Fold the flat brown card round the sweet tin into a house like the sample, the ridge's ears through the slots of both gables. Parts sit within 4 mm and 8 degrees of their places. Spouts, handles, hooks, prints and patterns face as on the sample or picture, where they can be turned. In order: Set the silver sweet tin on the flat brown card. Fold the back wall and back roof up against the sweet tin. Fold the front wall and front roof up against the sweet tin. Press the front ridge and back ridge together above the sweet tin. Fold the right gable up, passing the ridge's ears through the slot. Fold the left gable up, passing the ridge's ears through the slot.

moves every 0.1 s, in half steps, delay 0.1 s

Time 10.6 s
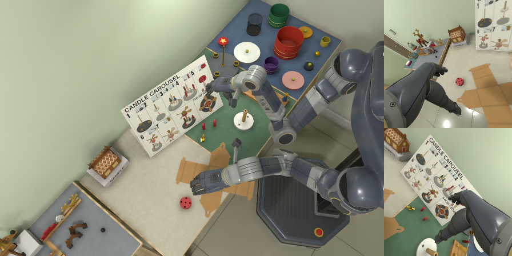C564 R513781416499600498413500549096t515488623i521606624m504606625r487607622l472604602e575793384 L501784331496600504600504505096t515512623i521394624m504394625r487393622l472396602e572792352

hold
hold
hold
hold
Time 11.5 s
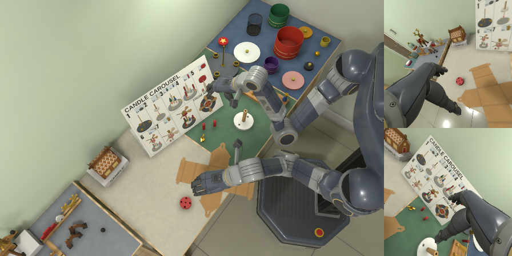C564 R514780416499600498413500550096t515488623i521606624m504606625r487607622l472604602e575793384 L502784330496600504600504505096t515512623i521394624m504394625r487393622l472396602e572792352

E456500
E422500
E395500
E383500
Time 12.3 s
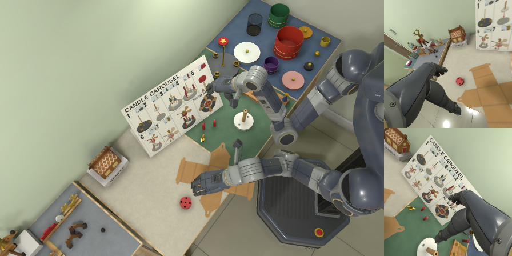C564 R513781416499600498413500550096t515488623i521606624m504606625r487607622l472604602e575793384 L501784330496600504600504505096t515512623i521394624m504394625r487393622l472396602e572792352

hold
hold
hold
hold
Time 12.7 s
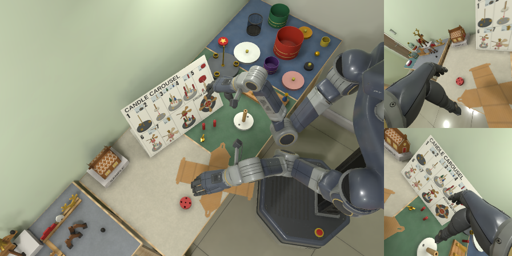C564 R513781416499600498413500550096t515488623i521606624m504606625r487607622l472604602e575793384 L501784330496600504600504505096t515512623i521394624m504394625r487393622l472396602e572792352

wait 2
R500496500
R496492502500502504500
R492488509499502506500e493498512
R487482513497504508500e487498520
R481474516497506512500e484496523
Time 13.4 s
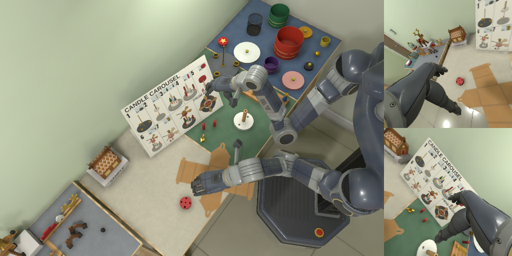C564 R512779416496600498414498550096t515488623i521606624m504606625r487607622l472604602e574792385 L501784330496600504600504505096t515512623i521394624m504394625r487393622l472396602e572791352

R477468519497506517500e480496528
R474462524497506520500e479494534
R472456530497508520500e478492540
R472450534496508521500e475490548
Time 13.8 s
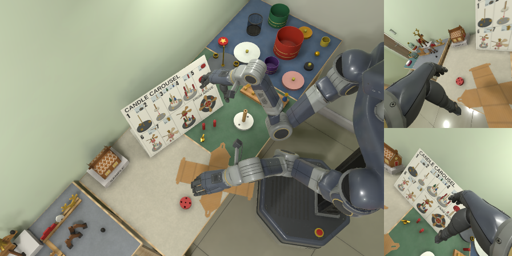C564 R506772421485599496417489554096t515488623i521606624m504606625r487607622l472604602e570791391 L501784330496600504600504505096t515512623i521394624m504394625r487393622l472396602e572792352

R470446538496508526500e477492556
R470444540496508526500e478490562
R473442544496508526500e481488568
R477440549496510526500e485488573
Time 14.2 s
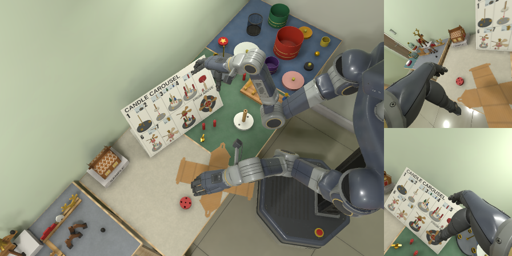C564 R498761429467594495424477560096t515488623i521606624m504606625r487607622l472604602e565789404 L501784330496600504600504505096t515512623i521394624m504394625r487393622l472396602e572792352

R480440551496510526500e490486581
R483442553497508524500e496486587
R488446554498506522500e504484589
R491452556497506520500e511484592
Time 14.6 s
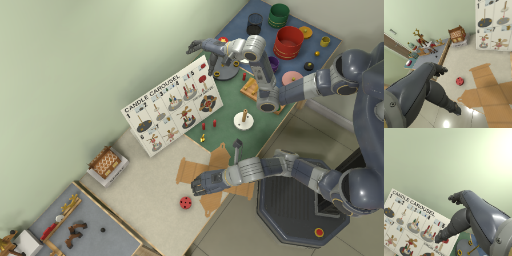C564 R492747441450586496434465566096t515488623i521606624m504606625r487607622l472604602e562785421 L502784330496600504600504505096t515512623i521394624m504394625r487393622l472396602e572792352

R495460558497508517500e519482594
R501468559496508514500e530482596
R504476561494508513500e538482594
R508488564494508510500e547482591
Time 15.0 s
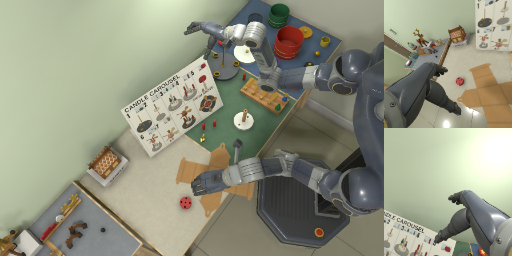C564 R490738454439579497442458570096t515488623i521606624m504606625r487607622l472604602e566781443 L501784330496600504600504505096t515512623i521394624m504394625r487393622l472396602e572792352

R515496568494508506500e557480587
R520504571493510503500e564478582
R526512572493510500500e570478576
R532522574492512497500e576478568
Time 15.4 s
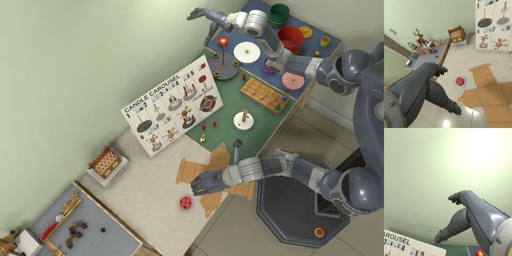C564 R493737470435576498450459576096t515488623i521606624m504606625r487607622l472604602e579776462 L502784331496600504600504505096t515512623i521394624m504394625r487393622l472396602e572792352

R536528574489514495500e578476560
R543534576486514496500e582478551
R547540576486516496500e584478543
R552542572484516495500e581476536
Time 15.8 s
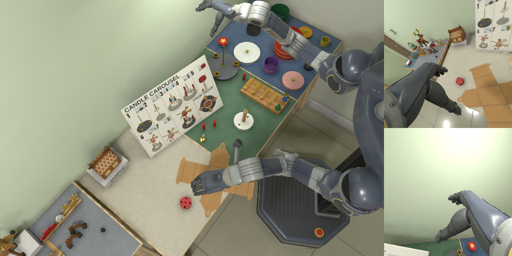C564 R500744487437578498457467584096t515488623i521606624m504606625r487607622l472604602e597771476 L502784331496600504600504505096t515512623i521394624m504394625r487393622l472396602e572792352

R557542568483516494500e579478528
R557544564483518494500e575480520
R558542559484518495500e573480515
R558540555486518496500e565482509
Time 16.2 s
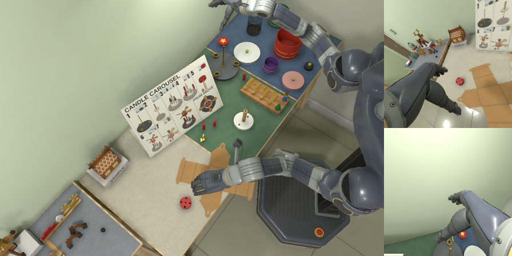C564 R512754503440580496467481593096t515488623i521606624m504606625r487607622l472604602e615767483 L502784331496600504600504505096t515512623i521394624m504394625r487393622l472396602e572792352

R557538549486518496500e558484505
R555534541485516498500e551486501
R550528533488514497500e545488500
R543524526489512498500e536488499
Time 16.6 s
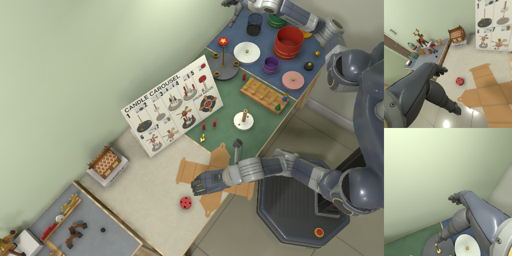C564 R525764514441581494480493598096t515488623i521606624m504606625r487607622l472604602e629763484 L502784331496600504600504505096t515512623i521394624m504394625r487393622l472396602e572791352

R534520521491510499500e529490499
R525512513494508499500e520494498
R516506508e510496499
R508502503
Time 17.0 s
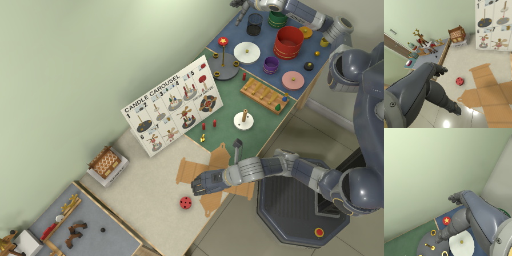C564 R532768520442581493488500599096t515488623i521606624m504606625r487607622l472604602e636761483 L502784331496600504600504505096t515512623i521394624m504394625r487393622l472396602e572792352

hold
hold
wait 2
R502496497
R503494495
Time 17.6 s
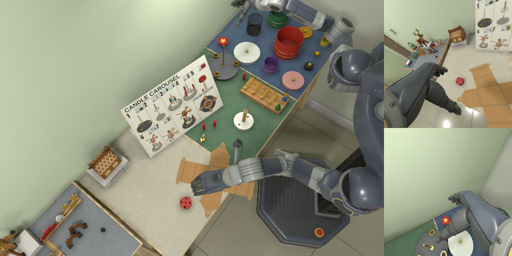C564 R533769520442581493488500599096t515488623i521606624m504606625r487607622l472604602e637761483 L502784331496600504600504505096t515512623i521394624m504394625r487393622l472396602e572792352

hold
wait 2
Rm500498500
Ri498500500m500481499r500489501l500498501
Ri496500500m500456485r500458494l502476507
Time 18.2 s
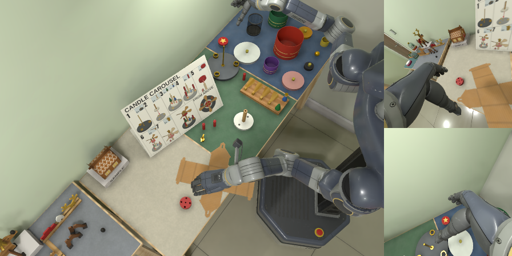C564 R533769520442581493488500599096t515488623i521606624m504605625r487606622l472604602e637761483 L502784331496600504600504505096t515512623i521394624m504394625r487393622l472396602e572792352

Ri495500500m502444462r502436467l506446496
Rm502458456r503448447l507438468
Ri498500500m502481468r502477454l504461454
Rr501497475l502488462
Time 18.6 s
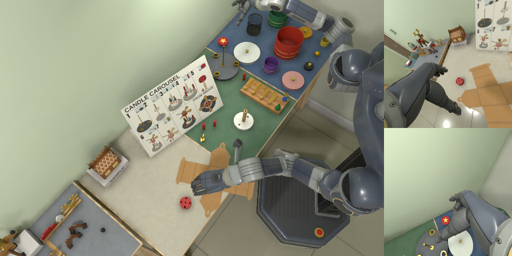C564 R533769520442581493488500599072t515488623i516604624m506546586r490540581l478542588e637761483 L502784331496600504600504505096t515512623i521394624m504394625r487393622l472396602e572792352

Rm500498493r500500493
Rt500501500i500499500m500500495r500499497
R501508503t500509501i500491501l500500498
R499524509t500512501i500489501r500500499
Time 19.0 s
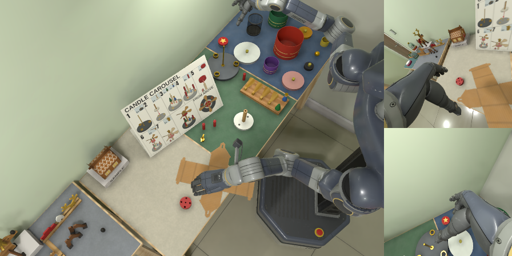C564 R533769520442581493488500599070t515489623i516604624m506543575r490540567l479539561e637761483 L502784331496600504600504505096t515512623i521394624m504394625r487393622l472396602e572792352

R494544517t500510501
R491564525t500506500i500493500e495528492
R490576531t500506501i500493501e495532490
R492582535t500518500i500481500m500500497r500500498l501500498e490538486
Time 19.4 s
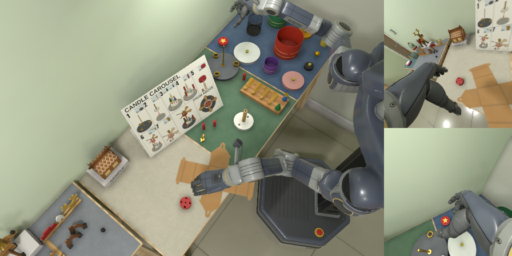C564 R531781525442581493488500599052t515500624i516592625m506544574r490540566l478539560e636766482 L502784331496600504600504505096t515512623i521394624m504394625r487393622l472396602e572792352

R491584534t499502500i499500500m501500500r500501500l501500500e487536487
R488586535m500500501r500501500e484532488
R489586533t500492500r500500501e479530489
R491588530i500503500e480530487
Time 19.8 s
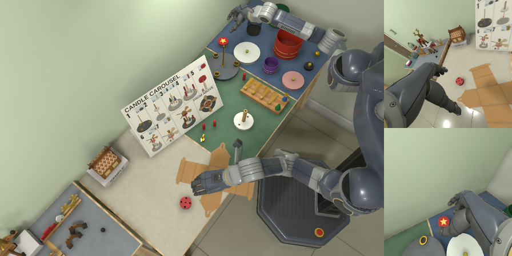C564 R528800534442581493488500599046t515505625i515589625m506544574r490541566l479539560e633773479 L502784331496600504600504505096t515512623i521394624m504394625r487393622l472396602e572792352

R495584520499502502500e480528487
R497578512e482526487
R499560506e486520489
R502542501e491514492
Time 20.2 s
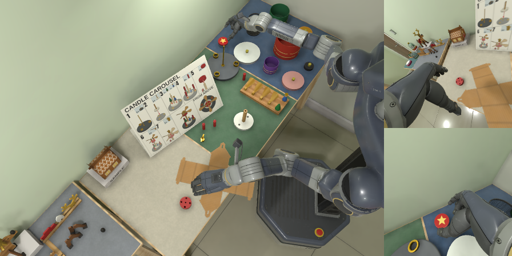C564 R527819538441581492488501599049t515503625i515590626m506544575r490540566l479539560e629780476 L502784331496600504600504505096t515512623i521394624m504394625r487393622l472396602e572791352

R503522499
R501506498
R501498498
hold
hold
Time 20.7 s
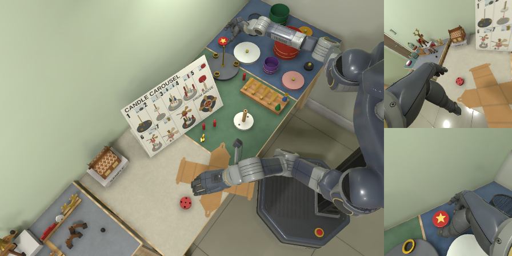C564 R527824538441581493489501599049t515503625i515590626m506544575r490540566l479539560e628782475 L502784331496600504600504505096t515512623i521394624m504394625r487393622l472396602e572792352

R497508498
R488524497
R483534497
R486536496
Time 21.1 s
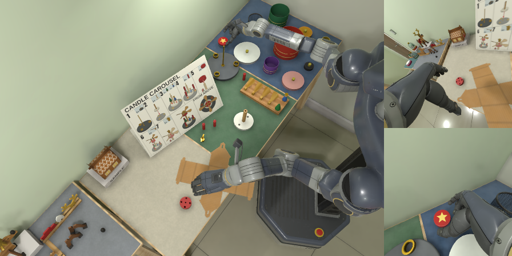C564 R525827538441581493489501599049t515503625i515590626m506544575r490540566l479539560e627783475 L502784331496600504600504505096t515512623i521394624m504394625r487393622l472396602e572792352

R490534496
R492528497
R497518498
R499506497
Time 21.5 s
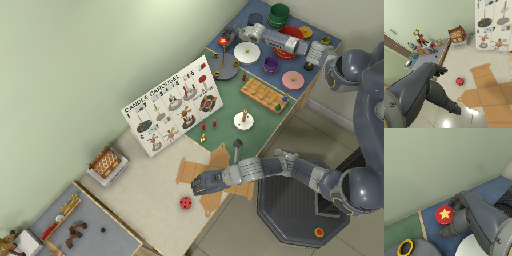C564 R522835538441581493488501599049t515503625i515590626m506544575r490540566l479539560e622785473 L502784331496600504600504505096t515512623i521394624m504394625r487393622l472396602e572792352

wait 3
Rt500499500
Rt500503500i500496500
hold
Ri500496500
Rt500503500i500496500
R501498498i500496500
Rt500503500i500496500
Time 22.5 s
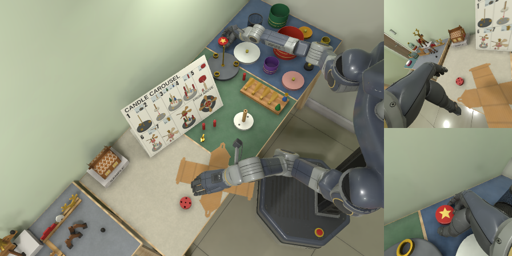C564 R522836538441581493489501599042t515507625i515584626m506544575r490540566l479539560e622785473 L502784331496600504600504505096t515512623i521394624m504394625r487393622l472396602e572792352

Ri500496500
Rt500502500i500495500
Rt500503500i500495500
Ri500495500
Rt500503500i500495500
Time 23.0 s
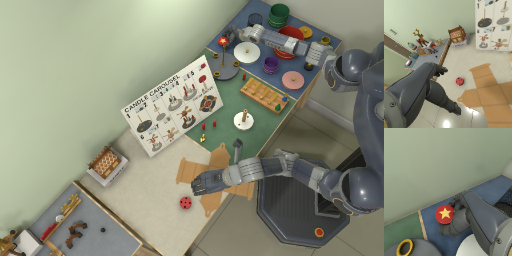C564 R522836538441581493489501599035t515510625i515577626m506544575r490540566l479539560e622785473 L502784331496600504600504505096t515512623i521394624m504394625r487393622l472396602e572792352

Rt500503500i500495500
Rt500500499i500498500
Rt501507500i501492499m500500498r500500499l500500499
Rt501514498i501486497m500500497r500500497l500500497
Rt501518498i502483496m500500497
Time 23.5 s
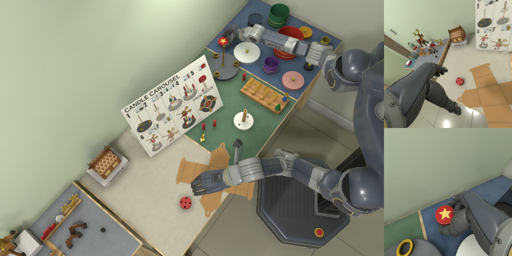C564 R522836538441581493489501599034t515511624i515575626m506544574r490540566l479539560e622785473 L502784331496600504600504505096t515512623i521394624m504394625r487393622l472396602e572792352

Rm500500497r500500497l501500497
Rt501519498i502482496m500500497r500500497l501501497
Rm500500497
Rm500500497r500500497l500500498
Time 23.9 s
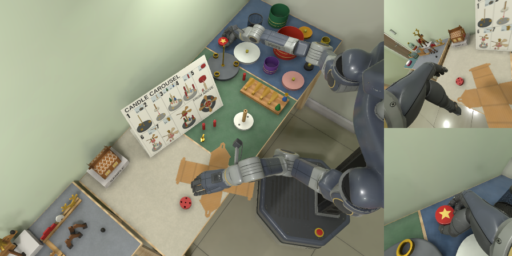C564 R522836538441581493489501599032t515512624i515574625m506544570r490540562l479539556e622785473 L502784331496600504600504505096t515512623i521394624m504394625r487393622l472396602e572792352

Rm500500497r500500497l500500498
hold
R502484497m500500497r500501497l500501498
R503466495e509488508
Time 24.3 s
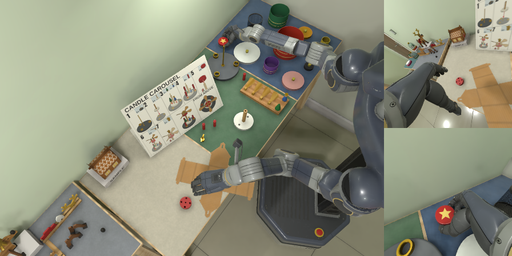C564 R522836538441581493489501599032t515512624i515574625m506544567r490540559l479540553e622785473 L502784331496600504600504505096t515512623i521394624m504394625r487393622l472396602e572792352

R507444488502498501500m500500497l500501498e519484512
R510426473502496501500e530486509
R519422453500492500500m500501498r499501499l500501499
R528432432498488499500
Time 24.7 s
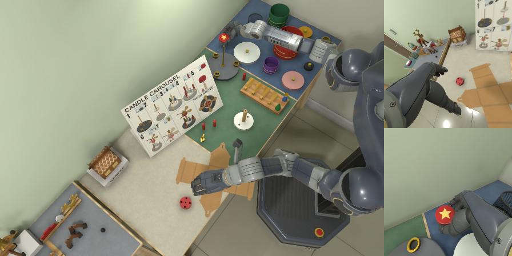C564 R523824535441580493487500599032t515512624i515574625m506544563r490541557l478541551e627783475 L502784331496600504600504505096t515512623i521394624m504394625r487393622l472396602e572792351

R532448418500486500500
R535460409500484500500r500502499e557510481
R536468404498482499500e556508478
R537472403498482499500e551510475
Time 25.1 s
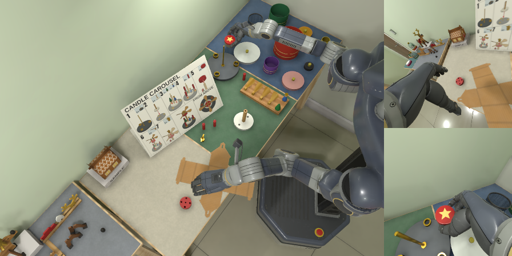C564 R530812518442581487478499598032t515512624i515574625m506545562r490542556l478542551e639784471 L502784331496600504600504505096t515512623i521394624m504394625r487393622l472396602e572792352

R537472403500482500500e550510472
R537472403500482500500e543514468
R530474413497484501500e510556443
R523478432497488501500e474588420
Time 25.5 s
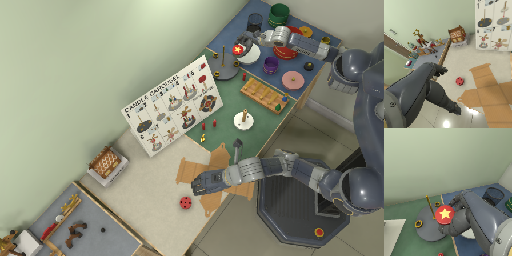C564 R538806497445581481466499594032t515512624i515574625m506545562r490543556l478542551e650787465 L502784331496600504600504505096t515512623i521394624m504394625r487393622l472396602e572792352

R521484443498490499500e461580419
R521484443500488500500e464560426
R524478428500486500500e464552426
R525474410500484500500e459546425
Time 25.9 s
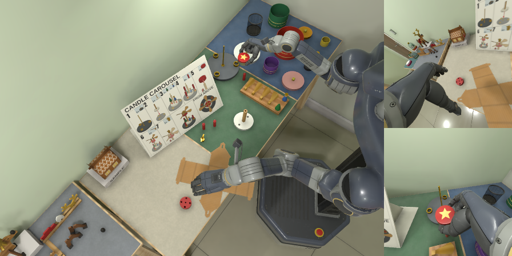C564 R543802483446580475458500591032t515512624i515574625m506545562r490543556l478542551e644804447 L501784331496600504600504505096t515512623i521394624m504394625r487393622l472396602e572791352

R514472401500482500500e454538434
R501470400500480500500e451526451
R485472399498480499500e453514473
R472476400498480499500e458506495
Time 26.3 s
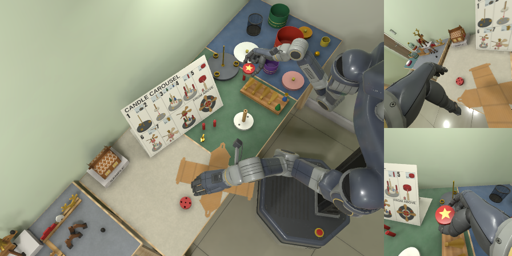C564 R546796462450581469446499584032t515512624i515574625m506545562r490543556l478542551e634813432 L502784330496600504600504505096t515512623i521394624m504394625r487393622l472396602e572792352

R463476404500478500500e468496525
R459476406500480500500
R458476408500480500500
R456476407500480500500
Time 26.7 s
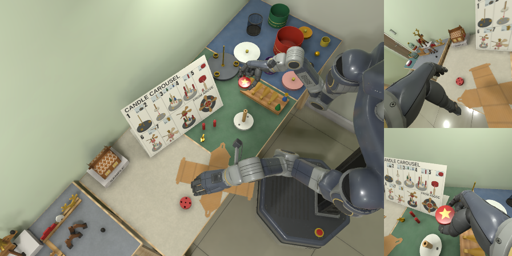C564 R539791441456581461434500575032t515512624i515574625m506545562r490543556l478542551e626812436 L502784331496600504600504505096t515512623i521394624m504394625r487393622l472396602e572792352

R454476408500480500500
R455474409499480502500e425464557
R456476407499480502500e419460544
R457476405500480500500e412460525
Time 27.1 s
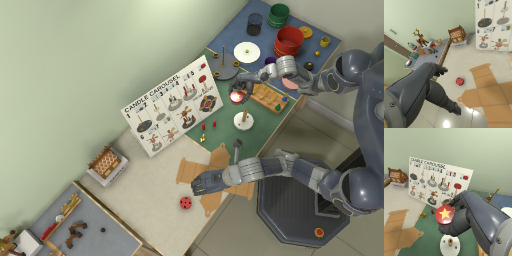C564 R528785420462581455423500564032t515512624i515574625m506545562r490543556l478542551e612806450 L501784331496600504600504505096t515512623i521394624m504394625r487393622l472396602e572792352

R456476407500480500500e409460510
R456476407499480502500e411460499
R456476407499482502500e415458490
R458474408500482500500e418458480
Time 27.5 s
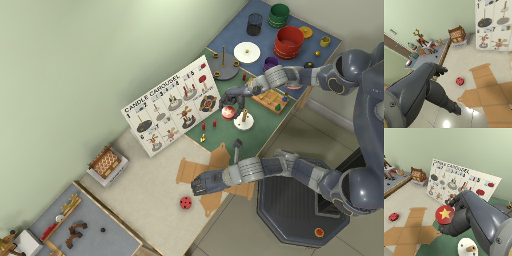C564 R518780400470581450414500552032t515512624i515574625m506545562r490543556l478542551e591796453 L502784330496600504600504505096t515512623i521394624m504394625r487393622l472396602e572792352

R461476415500482500500e429462475
R466480425499484502500e443470474
R476486448499488502500e462478481
R485490467
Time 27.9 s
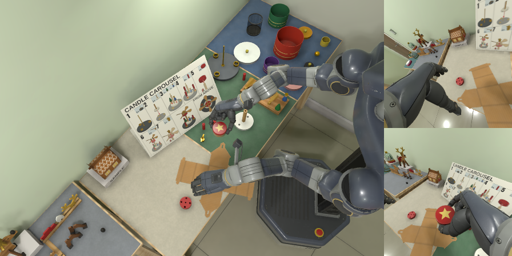C564 R509776381477581446408500540032t515512624i515574625m506545562r490543556l478542551e575787448 L501784330496600504600504505096t515512623i521394624m504394625r487393622l472396602e572792352

R493494484499496502500
R500498496
hold
hold
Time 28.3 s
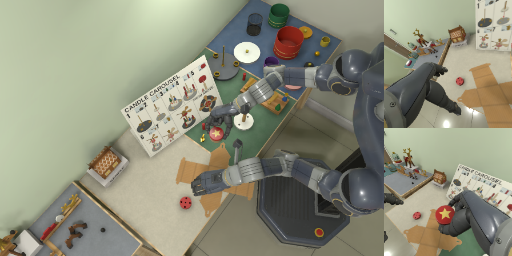C564 R507774376478581445407500536032t515512624i515574625m506545562r490543556l478542551e572786446 L502784330496600504600504505096t515512623i521394624m504394625r487393622l472396602e572792352

hold
hold
R503500499
R502500501
R502500501
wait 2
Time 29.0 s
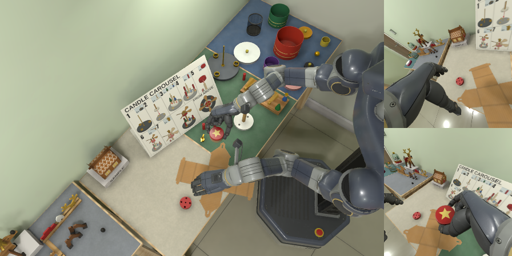C564 R507775376478581445407500536032t515512624i515574625m506545562r490543556l478542551e572786446 L502784330496600504600504505096t515512623i521394624m504394625r487393622l472396602e572792352

B500501500
B499509498
B497524495
B496539493
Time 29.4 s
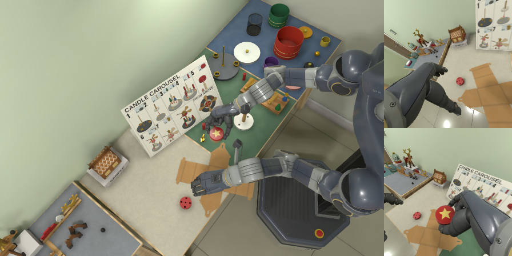C564 R507775376478580445407500537032t515512624i515574625m506545562r490543556l478542551e572786445 L501784330496600503600504504096t515512623i521394624m504394625r487393622l472396602e572792350

B495547492
B495547492
B496539493
B497525495
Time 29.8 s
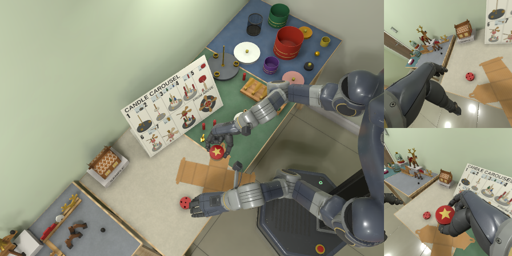C564 R507775356477581446408499539032t515512624i515574625m506545562r490543556l478542551e574786427 L500784310496600505600504502096t515512623i521394624m504394625r487393622l472396602e571792333

hold
hold
hold
hold
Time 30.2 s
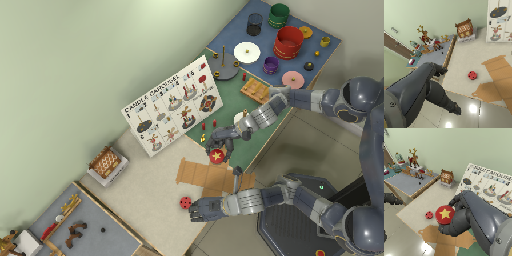C564 R507775355476581446408500540032t515512624i515574625m506545562r490543556l478542551e575786421 L500784309496600504600504501096t515512623i521394624m504394625r487393622l472396602e571792327

hold
hold
hold
hold
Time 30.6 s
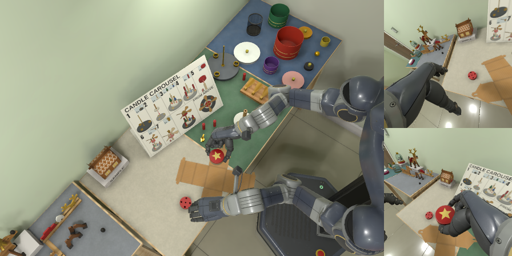C564 R507775354476581446408500540032t515512624i515574625m506545562r490543556l478542551e574786422 L500784308496600504600504502096t515512623i521394624m504394625r487393622l472396602e571792327

hold
E511500
E537500
E570500
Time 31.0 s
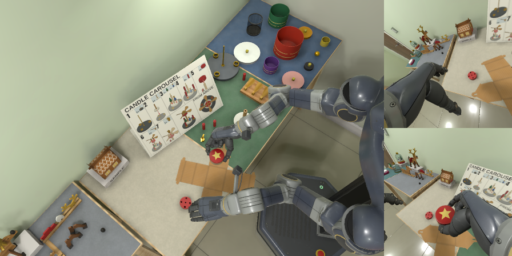C564 R507775354476581446408500540032t515512624i515574625m506545562r490543556l478542551e574786421 L500784308496600504600504501096t515512623i521394624m504394625r487393622l472396602e571792327

E601500
Rt500519497i502482496 E621500
E628500
E619500
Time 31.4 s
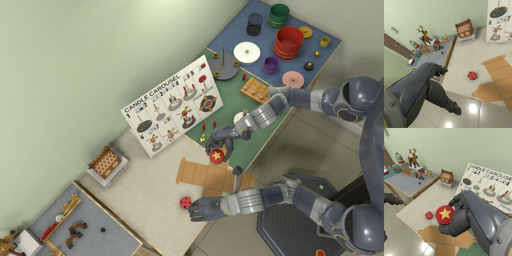C564 R507775354476581446408500540032t515512624i515574625m506545562r490543556l478542551e574786421 L500784308496600504600504501096t515512623i521394624m504394625r487393622l472396602e571792327

E596500
E561500
hold
hold
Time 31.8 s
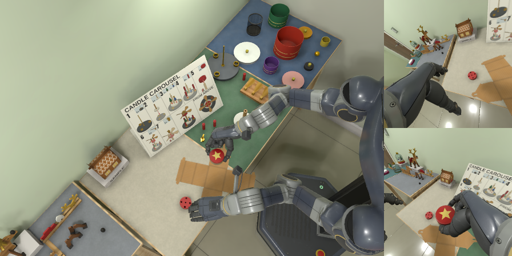C564 R507775354476581446408500540032t514512624i515574625m506545562r490543556l478542551e574786421 L500784308496600504600504501096t515512623i521394624m504394625r487393622l472396602e571792327

hold
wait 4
Li499500500m500504500
Li498500500m500524497r500516501l500505502
Li496500500m501551480r500543492l502529507
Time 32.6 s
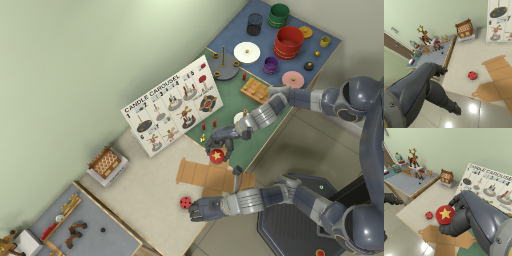C564 R507775354476581446408500540032t514512624i515574625m506545562r490543556l478542551e574786421 L500784308496600504600504501096t515512623i521394624m504396625r487393622l472396602e571792327

Li495500500m502555456r502563465l506558491
Lm502535456r503549448l507559464
Lm501513472r502523457l505534455
Lr501504479l501508467
